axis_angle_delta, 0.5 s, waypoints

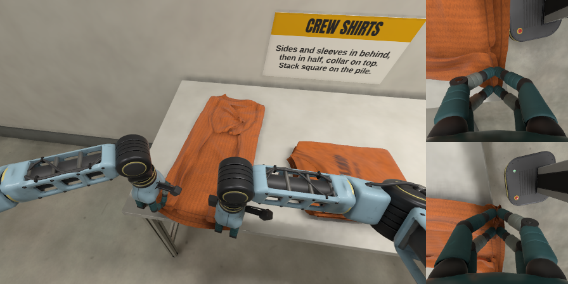R 318 -14 875, 0 0 -100, -98 18 0, 0, tips 18 -8 132, 19 7 132, -19 5 132, -19 -8 131. L 356 196 874, 1 1 -100, -98 21 -1, 0, tips 19 0 130, 19 -9 128, -19 -13 130, -19 1 130. Base. Head 6 49. Camera 131 9 1414, 65 7 -75, 10 -99 0

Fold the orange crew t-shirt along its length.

right position: -3.7 0.6 2.3; rotation: -0.35 0.93 0.12 0.2; thumb: 0.0 2.3 -1.3; index: 0.0 -3.2 -2.2; middle: 0.0 -3.1 -2.2; ring: 0.0 3.0 -2.0
left position: -3.7 0.8 2.3; rotation: -0.09 0.14 0.99 1.1; thumb: 0.0 -1.9 -1.3; index: 0.0 2.4 -1.3; middle: 0.0 2.8 -1.6; ring: 0.0 -2.6 -1.9
base: 0.0 0.0 0.0
